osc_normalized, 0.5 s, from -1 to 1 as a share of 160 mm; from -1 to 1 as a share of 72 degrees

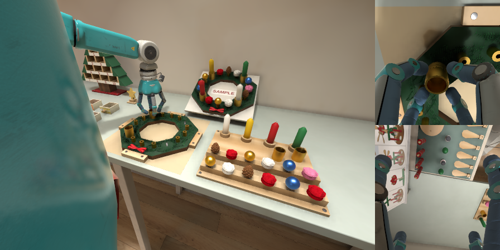R 520 -255 406, 0 0 -100, 0 100 0, 126, tips 0 -73 123, 72 0 123, 0 72 123, -72 0 123. L 325 631 38, -1 0 -100, 98 -18 -1, 34, tips 0 24 123, 24 0 123, 0 -24 123, -24 0 123. Base. Head 57 31. Camera 126 75 314, 47 72 -51, 83 -55 0

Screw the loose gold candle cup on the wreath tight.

[0.000, 0.000, 0.000, 0.000, 0.000, 0.000, -1.00, 0.000, 0.000, 0.000, 0.000, 0.000, 0.000, 0.000, 0.000, 0.000, 0.000, 0.000, 0.000, 0.000, 0.000, -0.001, 0.005, -0.003, 0.774, 0.45, 0.000, 0.000, 0.000, 0.000, 0.000, 0.000, 0.000, 0.000, 0.000, 0.000, 0.000, 0.000, 0.000, 0.000, 0.000, 0.000, 0.000]
